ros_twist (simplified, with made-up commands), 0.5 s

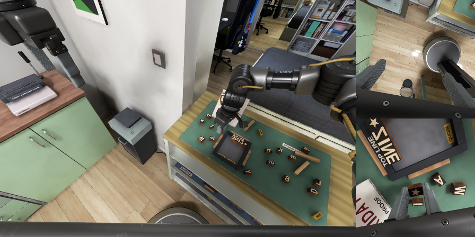R 531 -207 64, 0 0 -100, -68 74 0, 26. L 410 271 449, 0 0 -100, -52 -86 0, 110. Camera 127 1 629, 64 1 -77, 1 -100 0

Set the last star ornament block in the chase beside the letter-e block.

right_twist: {linear: {x: -0.008, y: -0.022, z: 0.005}, angular: {x: 0.00, y: -0.01, z: 1.72}}
right_gripper: {position: 0.013}
left_twist: {linear: {x: 0.000, y: 0.000, z: 0.000}, angular: {x: 0.00, y: 0.00, z: 0.00}}
left_gripper: {position: 0.110}
